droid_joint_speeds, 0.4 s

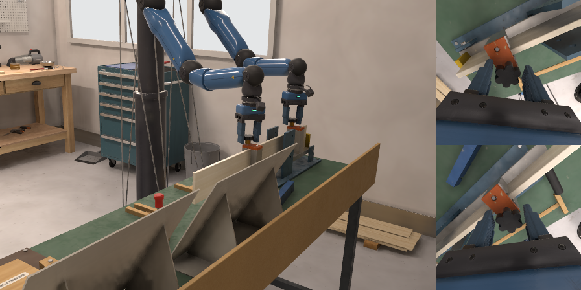R joints 12 39 62 -3 -100 -164, 644 -348 199, 1 -5 -100, -48 -87 4, 52. L joints -19 44 53 3 -96 164, 647 10 200, 0 -5 -100, -57 -82 4, 52. Torso joints 842. Base. Camera 1412 -1732 634, -52 81 -28, 83 55 3

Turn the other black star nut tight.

[0.04, 0.02, -0.04, 0.10, -0.02, -0.15, 0.45, -0.04, 0.05, -0.09, -0.10, -0.01, 0.15, 0.45, 0.000, 0.000, -0.001, -0.002]
